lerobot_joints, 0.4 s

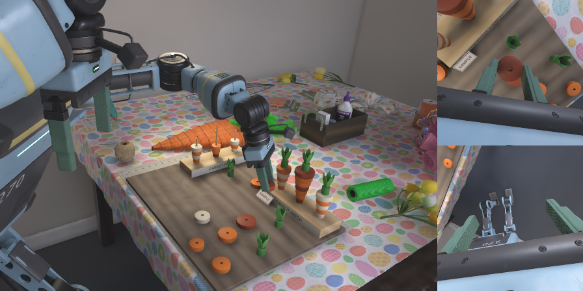R joints 158 43 -81 104 -51 115 -109, 378 -209 455, 0 0 -100, 0 -100 0, 110. L joints 125 36 -101 80 87 -68 30, 662 221 147, 30 -8 -95, -26 -97 0, 38. Torso joints 377. Base. Camera 610 -663 704, -9 88 -46, 99 12 5
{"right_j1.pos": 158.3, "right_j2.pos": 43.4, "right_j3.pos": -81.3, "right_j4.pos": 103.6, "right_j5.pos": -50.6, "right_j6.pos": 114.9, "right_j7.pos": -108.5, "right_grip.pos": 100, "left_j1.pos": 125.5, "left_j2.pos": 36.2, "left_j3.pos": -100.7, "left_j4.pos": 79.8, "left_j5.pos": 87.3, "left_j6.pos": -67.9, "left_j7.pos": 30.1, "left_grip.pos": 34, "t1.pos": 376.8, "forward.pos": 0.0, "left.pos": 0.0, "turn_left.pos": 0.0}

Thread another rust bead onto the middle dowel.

{"right_j1.pos": 158.3, "right_j2.pos": 43.4, "right_j3.pos": -81.4, "right_j4.pos": 103.6, "right_j5.pos": -50.6, "right_j6.pos": 114.9, "right_j7.pos": -108.5, "right_grip.pos": 100, "left_j1.pos": 126.4, "left_j2.pos": 52.3, "left_j3.pos": -97.7, "left_j4.pos": 90.2, "left_j5.pos": 90.5, "left_j6.pos": -70.4, "left_j7.pos": 12.9, "left_grip.pos": 26, "t1.pos": 376.5, "forward.pos": 0.0, "left.pos": -0.1, "turn_left.pos": 0.0}
